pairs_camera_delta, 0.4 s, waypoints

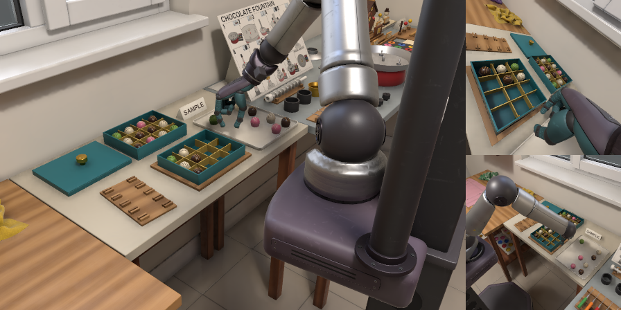R -9 -90 1303, -1 91 42, -99 -7 11, 12, tips 16 27 124, 15 66 125, 6 43 74, -10 40 66, -22 40 58. Camera 1430, 2 -85 -52

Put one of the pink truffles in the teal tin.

position x=+78 y=-49 z=+94 rotation rx=-3.0 ry=+9.7 rz=+4.6 grip=-1 thumb thumb_x=-1 thumb_y=+0 thumb_z=+0 index index_x=+0 index_y=+0 index_z=+0 middle middle_x=+0 middle_y=+0 middle_z=+0 ring ring_x=+0 ring_y=+0 ring_z=-1 little little_x=+0 little_y=-2 little_z=+1
